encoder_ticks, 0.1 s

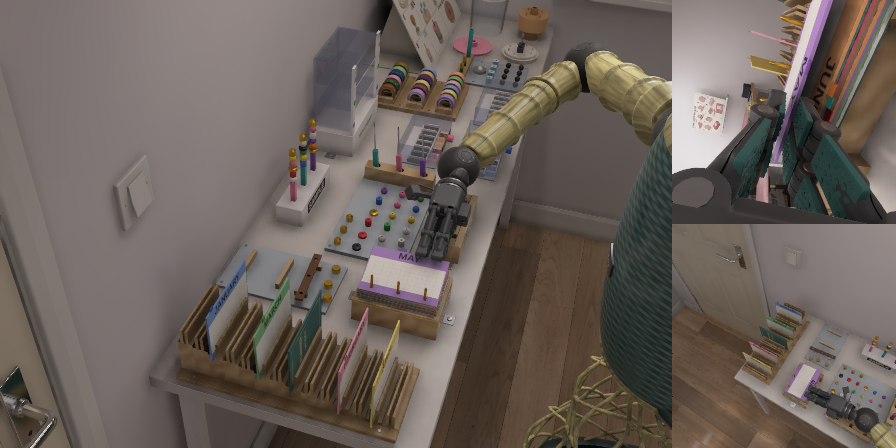R joints 48 70 110 135 -45 -23 19, 502 -66 101, 9 97 -21, -3 -21 -98, 10. Torso joints 561. Base. Camera 425 1062 1091, 17 -75 -64, -97 -23 1
2598,2849,3304,3583,1540,1787,2265,10,561,0,0,2048

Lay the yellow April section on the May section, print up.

2567,2871,3335,3581,1578,1765,2224,10,561,0,0,2048
